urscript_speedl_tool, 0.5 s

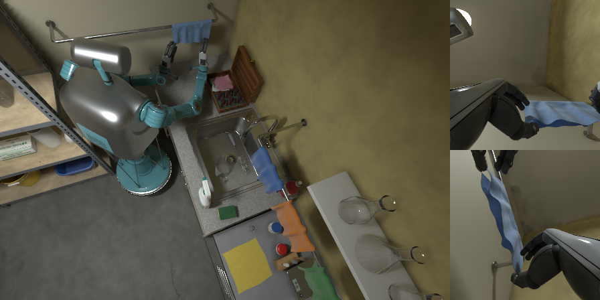R 27 1011 1174, 14 -38 91, -4 -92 -38, 39, tips 15 20 125, 21 74 125, 4 74 125. L -155 1000 1098, 43 -44 78, 10 89 45, 39, tips 15 -20 124, 21 -74 125, 4 -74 125. Base. Camera 1278, 14 91 40, 99 -15 0

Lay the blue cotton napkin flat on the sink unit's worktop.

speedl(in_tool([0.012, -0.005, 0.024, -0.04, 0.01, 0.00]), a=5) # right
rq_move(149) # right
set_thumb([0.000, 0.000, 0.000]) # right
set_index([0.000, 0.000, 0.000]) # right
set_middle([0.000, 0.000, 0.000]) # right
speedl(in_tool([-0.015, 0.001, 0.016, 0.02, 0.00, 0.00]), a=5) # left
rq_move(152) # left
set_thumb([0.000, 0.000, 0.000]) # left
set_index([0.000, 0.000, 0.000]) # left
set_middle([0.000, 0.000, 0.000]) # left
set_base([0.000, 0.000, 0.000])
